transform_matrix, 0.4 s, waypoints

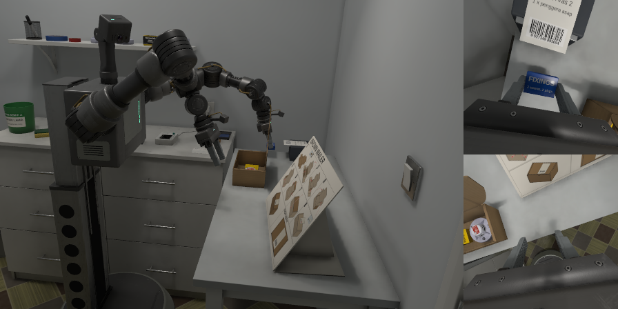R 484 -140 168, 42 -8 -90, -18 -98 1, 56. L 698 383 67, 28 0 -96, -1 -100 0, 59. Base. Camera 573 -1349 628, -4 94 -34, 100 5 4
right matrix: 0.890 -0.179 0.418 0.484 -0.160 -0.984 -0.082 -0.140 0.426 0.006 -0.905 0.168; gripper: 0.056
left matrix: 0.959 -0.008 0.284 0.698 -0.008 -1.000 -0.002 0.383 0.284 0.000 -0.959 0.067; gripper: 0.059
base: 0.000 0.000 0.000

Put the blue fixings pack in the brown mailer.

right matrix: 0.890 -0.179 0.420 0.483 -0.160 -0.984 -0.081 -0.141 0.427 0.005 -0.904 0.169
left matrix: 0.959 -0.051 0.278 0.620 -0.048 -0.999 -0.016 0.353 0.278 0.002 -0.961 0.114; gripper: 0.056
